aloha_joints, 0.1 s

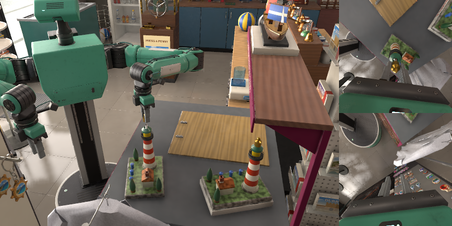R joints 122 34 -118 90 -63 81 109, 631 -199 337, 0 1 -100, 88 48 1, 28. L joints 94 50 -81 114 96 -100 158, 524 224 294, 1 1 -100, 100 6 1, 24. Torso joints 677. Base. Camera 1501 -85 954, -78 33 -53, 41 91 -2
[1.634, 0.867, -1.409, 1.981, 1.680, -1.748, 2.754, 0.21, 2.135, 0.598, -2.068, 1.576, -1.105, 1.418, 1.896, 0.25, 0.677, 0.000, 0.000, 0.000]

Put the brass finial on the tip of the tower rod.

[1.613, 0.877, -1.413, 1.991, 1.661, -1.726, 2.752, 0.01, 2.135, 0.597, -2.068, 1.576, -1.105, 1.418, 1.897, 0.25, 0.677, 0.000, 0.000, 0.000]
